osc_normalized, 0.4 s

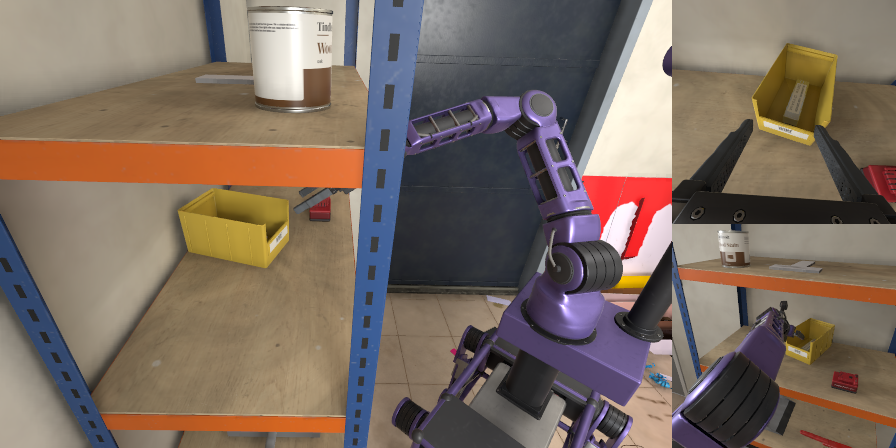R 350 -534 165, 54 -60 -59, -74 -68 1, 80. Camera 827 41 518, -63 -61 -49, -71 71 3

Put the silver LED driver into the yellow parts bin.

done
